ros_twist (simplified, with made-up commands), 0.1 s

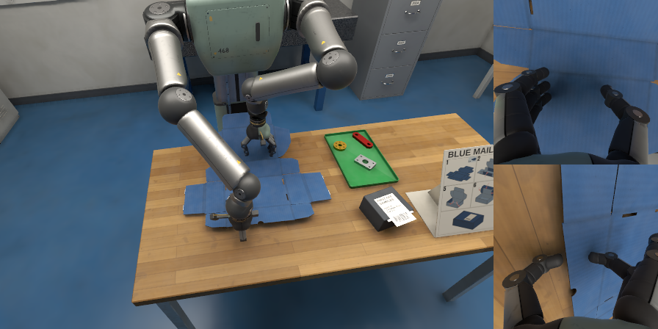R 527 -78 15, -34 2 -94, -94 3 34, 35, tips 0 -27 129, 23 103 129, 0 26 131, -23 101 131. L 241 40 78, 1 1 -100, -4 -100 -1, 80, tips 0 49 145, 23 -48 146, 0 -48 147, -23 -48 147. Base. Camera 1056 -104 869, -69 8 -72, 16 99 -4

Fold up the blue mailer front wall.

right_twist: {linear: {x: -0.042, y: -0.006, z: 0.000}, angular: {x: 0.02, y: 0.03, z: 0.00}}
right_gripper: {position: 0.035}
right_thumb: {thumb_x: 0.000, thumb_y: 0.000, thumb_z: 0.000}
right_index: {index_x: 0.000, index_y: 0.000, index_z: 0.000}
right_middle: {middle_x: 0.000, middle_y: 0.000, middle_z: 0.000}
right_ring: {ring_x: 0.000, ring_y: 0.000, ring_z: 0.000}
left_twist: {linear: {x: 0.000, y: 0.000, z: 0.000}, angular: {x: 0.00, y: 0.00, z: 0.00}}
left_gripper: {position: 0.080}
left_thumb: {thumb_x: 0.000, thumb_y: 0.000, thumb_z: 0.000}
left_index: {index_x: 0.000, index_y: 0.000, index_z: 0.000}
left_middle: {middle_x: 0.000, middle_y: 0.000, middle_z: 0.000}
left_ring: {ring_x: 0.000, ring_y: 0.000, ring_z: 0.000}
cmd_vel: {linear: {x: 0.000, y: 0.000}, angular: {z: 0.00}}
